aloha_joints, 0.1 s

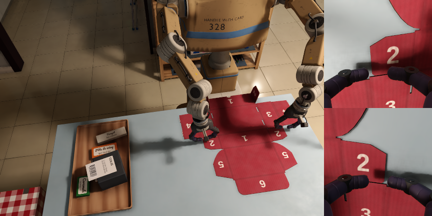R joints 94 9 -131 51 -50 33 -127, 516 -195 21, -1 18 -98, 1 -98 -18, 24, tips 0 -20 130, 0 20 131. L joints 94 5 -131 51 -49 33 -123, 514 165 21, -1 -17 -98, 0 -98 17, 24, tips 0 21 130, 0 -20 131. Torso joints 490. Base. Camera 1178 -392 1054, -65 2 -76, 11 99 -7
[1.642, 0.088, -2.285, 0.884, -0.849, 0.572, -2.144, 0.19, 0.000, 0.021, 0.130, 0.000, -0.020, 0.131, 1.643, 0.152, -2.279, 0.886, -0.866, 0.577, -2.224, 0.19, 0.000, -0.020, 0.130, 0.000, 0.020, 0.131, 0.490, 0.000, 0.000, 0.000]

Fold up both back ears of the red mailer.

[1.640, 0.083, -2.284, 0.880, -0.846, 0.562, -2.140, 0.19, 0.000, 0.020, 0.130, 0.000, -0.020, 0.131, 1.640, 0.146, -2.278, 0.881, -0.862, 0.567, -2.220, 0.19, 0.000, -0.020, 0.130, 0.000, 0.021, 0.131, 0.491, 0.000, 0.000, 0.000]
